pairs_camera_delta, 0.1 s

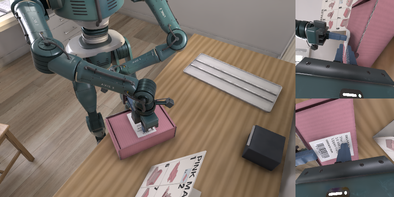R -10 113 776, -1 64 76, 44 69 -57, 0. L -50 44 827, 43 75 -49, -5 57 82, 12. Base. Camera 744, 0 -66 -75

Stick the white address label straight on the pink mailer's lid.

R: position x=+0 y=+7 z=+6 rotation rx=+0.1 ry=+0.1 rz=-0.1 | L: position x=-6 y=-9 z=+8 rotation rx=+0.1 ry=+0.0 rz=+0.0 | base forward=+0 left=+0 turn_left=+0.0
